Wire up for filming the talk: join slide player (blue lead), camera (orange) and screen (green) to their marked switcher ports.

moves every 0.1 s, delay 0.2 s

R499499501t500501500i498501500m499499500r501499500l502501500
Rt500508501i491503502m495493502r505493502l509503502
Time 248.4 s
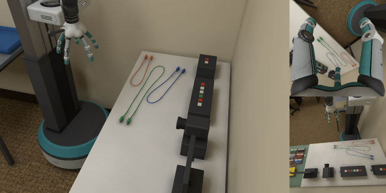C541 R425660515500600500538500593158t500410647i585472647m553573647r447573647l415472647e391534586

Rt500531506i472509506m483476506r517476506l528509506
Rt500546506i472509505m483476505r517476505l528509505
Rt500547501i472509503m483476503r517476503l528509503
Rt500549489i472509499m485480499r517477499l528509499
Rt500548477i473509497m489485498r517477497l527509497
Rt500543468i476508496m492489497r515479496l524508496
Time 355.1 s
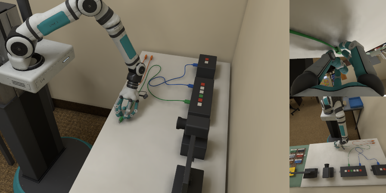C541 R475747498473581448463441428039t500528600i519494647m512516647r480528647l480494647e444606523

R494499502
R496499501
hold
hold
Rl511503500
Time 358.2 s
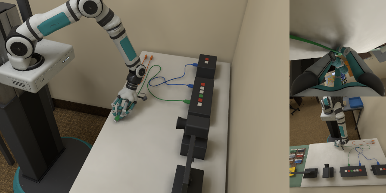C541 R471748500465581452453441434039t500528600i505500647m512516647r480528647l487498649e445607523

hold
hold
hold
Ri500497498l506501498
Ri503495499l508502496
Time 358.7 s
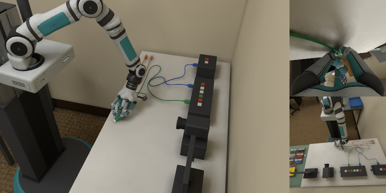C541 R471748500465581452453441434039t500528600i507500647m512516647r480528647l489497648e445607523

Ri504493499l510503495
Ri497494496l512504493
Ri489499492l510504493
Ri485501491
hold
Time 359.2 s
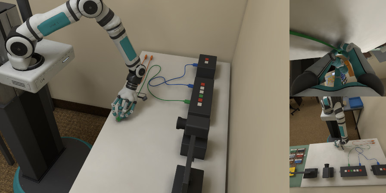C541 R471748500465581452453441434039t500528600i513494647m512516647r480528647l494498646e445607523

Rl498499501
Rm498500499l497498502
Rl498497503
Rl502497501
Rl508498498
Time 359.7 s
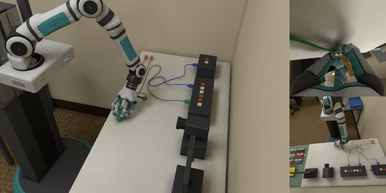C541 R471748500465581452453441434039t500528600i505494643m512516647r480528647l488497648e445607523

Rm502500501l511499495
hold
Rm502498501l502502497
Rm501497500l501502498
Rm500497499
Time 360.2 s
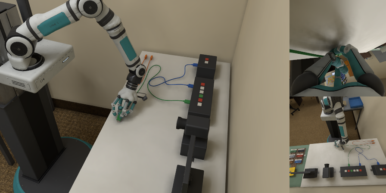C541 R471748500465581452453441434040t500528600i501494640m512517647r480528647l492496648e445607523

Rm499496498l502501499
Rm497495497
Rm496496496
Rm495498497
Rm495500498
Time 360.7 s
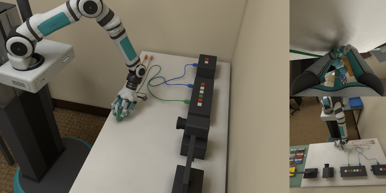C541 R471748500465581452453441434039t500528600i500495639m513515646r480528647l489497648e445607523

Rm500502502
Rm502502502
Rm503502502
hold
Ri500502501
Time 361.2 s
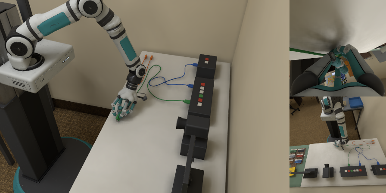C541 R471748500465581452453441434038t500528600i500495639m510515646r480528647l489497648e445607523

Ri519499507
hold
Ri516498505
hold
hold
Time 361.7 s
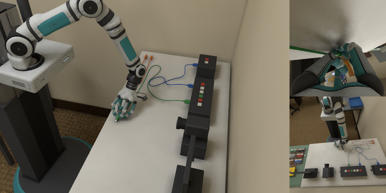C541 R471748500465581452453441434039t500528600i515495645m511516646r480528647l492497647e445607523

hold
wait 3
Rl489496501
hold
Rl490497500
hold
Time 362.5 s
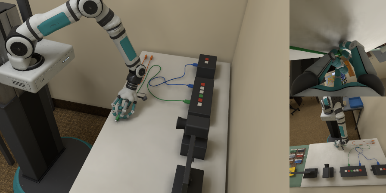C541 R471748500465581452453441434039t500528600i519494646m511516646r480528647l490497647e445607523

Rl494498499
Rl498499499
hold
Rl501500500
hold
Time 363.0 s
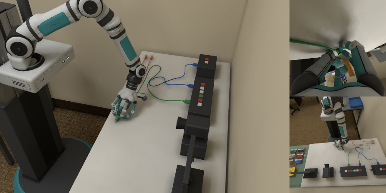C541 R471748500465581452453441434039t500528600i519494646m511516646r480528647l480493646e445607523

hold
R494499499500490500500
R490498500500481500500
R491498501500486500500
hold
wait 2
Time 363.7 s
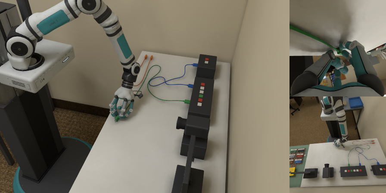C541 R468748500474581447465441427039t500528600i519494646m512516646r480528647l480493646e443604526

hold
hold
Rl511504499
hold
Rl509503500
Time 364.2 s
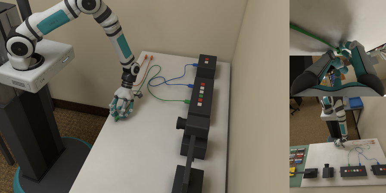C541 R468748500474581447466441427039t500528600i519494646m512516646r480528647l480493646e443604526

hold
hold
hold
Rl501500500
hold
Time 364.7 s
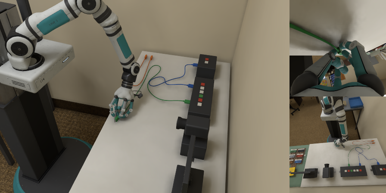C541 R468748500474581447466441427039t500528600i519494646m512517647r480528647l490497647e443604526

Rl501500501
hold
Rl501501500
Rl502501499
Rl501501498
R498498500m500499500l501500497
R496498500500501499500l499499497
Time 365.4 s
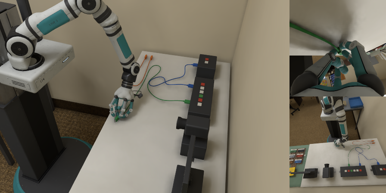C541 R468748500474581447466441427039t500528600i519494646m512517647r480528647l491497648e443604526

R495499501500506499500l499499499
R495500501500511500500l499500501
R496500501500513500500l499500502
R496501501500513500500
R497500500500509500500l500500501
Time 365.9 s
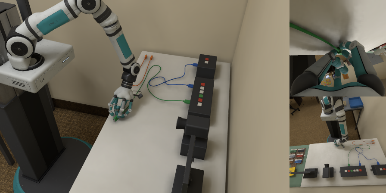C541 R467748501470581449459441430039t500528600i519494646m512516647r480528647l491497645e443605525

hold
hold
hold
R498499500
R497499500
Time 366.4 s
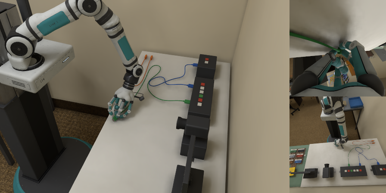C541 R466748501464581453450441436039t500528600i519494646m512516647r480528647l490497647e444606523

hold
hold
hold
R498499500
R497499500
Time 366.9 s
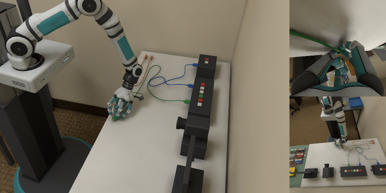C541 R465748501464581453451441436039t500528600i519494646m512516647r480528647l490497647e444606524

hold
hold
hold
Ri488504499l502501500
hold
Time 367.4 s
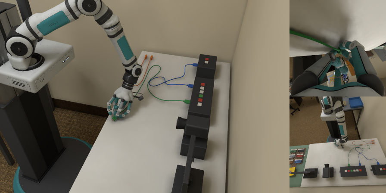C541 R465748501464581453451441436039t500528600i519494646m512516647r480528647l490497647e443605524

Ri487504497
Ri489503496
Ri485504493l504500498
Ri483505491l507500497
Ri481505489l510500495
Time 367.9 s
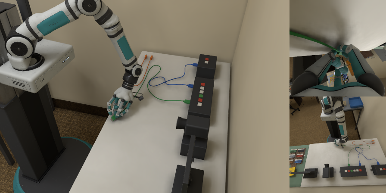C541 R465748501464581453451441436039t500528600i510497647m512516647r480528647l490498648e443605524

Ri480504486l515500493
Ri481503486l519500490
Ri484500488l523500487
hold
hold
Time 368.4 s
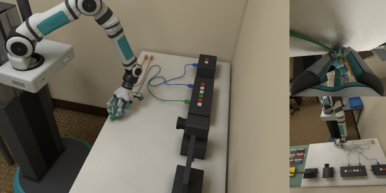C541 R465748501464581453451441436039t500528600i503500644m512516647r480528647l487497649e443605524

hold
Ri500499500
R499496500i500498499
R499490499i499497498
R499485497500499500500i493497496m500501500l516502490
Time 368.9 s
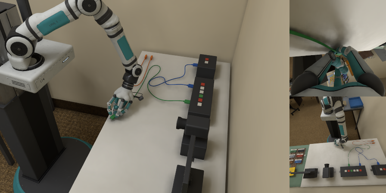C541 R465748501464581453451441436039t500528600i505499645m512516647r480528647l489496649e443605524

R500484494500497500500i486498493l511503493
R500486493500496500500i480499490l510503494
R501489494500497500500
R500493496500498500500
hold
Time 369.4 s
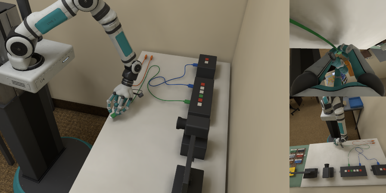C541 R465741499466581452453441434040t500528600i510498646m512517647r480528647l493493647e441600522

R499499499
R499499499
hold
R498493499500499500500
R498484497500498500500
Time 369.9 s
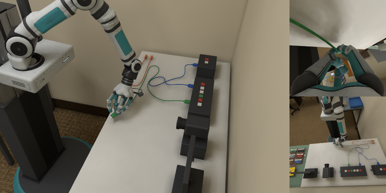C541 R466740498467581451454441434040t500528600i509498647m512517647r480528647l492493648e440599522

R497482488500492500500
R494489473499481500500
R493496462498474499500
R495499457498471499500
R498500457498471499500
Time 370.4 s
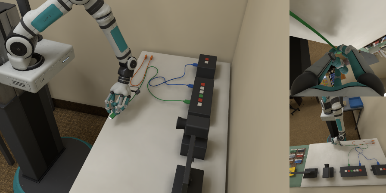C541 R465734490477580445468440426040t500528600i508498647m512517647r480528647l492493648e436593520

R502500459499472499500
R504500461499474499500
R506500462499476499500
R508500463499477499500
R510500463499477498500
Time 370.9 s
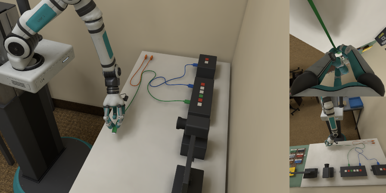C541 R466734468508579440508439421040t500528600i508498647m512517647r480528647l492493648e432587509

R511499463499477498500
R512499463499477499500
R514499463499478499500
R515500463500479498500
R515500463500479498500
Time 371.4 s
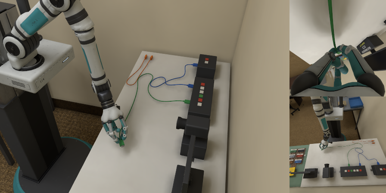C541 R473735448534578448539438432040t500528600i508498647m512517647r480528647l492493648e428587491

R515500466500480499500
R516499469500481499500
R516500470500482498500
R515501471500483498500
R516501473500485499500
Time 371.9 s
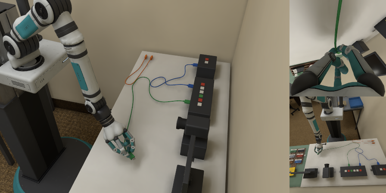C541 R483735430552577464559437450040t500528600i508498647m512517647r480528647l492493648e423590473

R517500474500486499500
R518500475500486499500
R519501475500486499500
R520502475500486499500
R520502474500487499500
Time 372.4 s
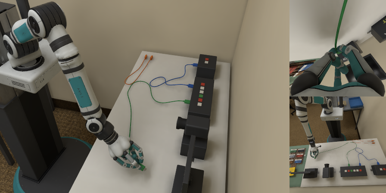C541 R493736415561576480569436467040t500528600i508498647m512517647r480528647l492493648e420597461

R522502475500487499500
R526503476500487499500
R527505479500489500500
R524506487
R520504495500498500500
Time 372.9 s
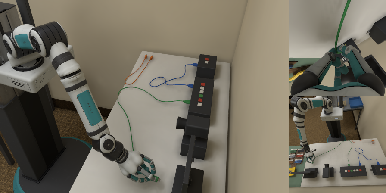C541 R506738401565576495574435485040t500528600i508498647m512517647r480528647l492493648e421610452

R516503499
R511502500
hold
R501499501
hold
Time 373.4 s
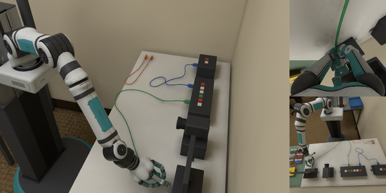C541 R515741399565576498575435487040t500528600i508498647m512517647r480528647l492493648e425620451

hold
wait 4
R500496499501498496500
R501493498502497493500
R501495498501498495500
R502498499500499498500
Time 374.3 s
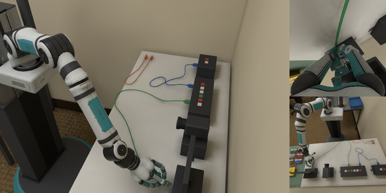C541 R516740399567574499574434488040t500528600i508498647m512517647r480528647l492493648e425621450

R502499500
R502499500
R503499500
R503499500
R503499499
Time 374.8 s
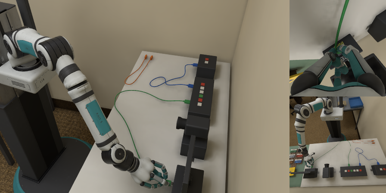C541 R517739398570571501571430488040t500528600i508498647m512517647r480528647l492493648e424622449

R504498499
R503498500
Ri493505495l511504494
Ri489508492l510504495
Ri486510488l508503495
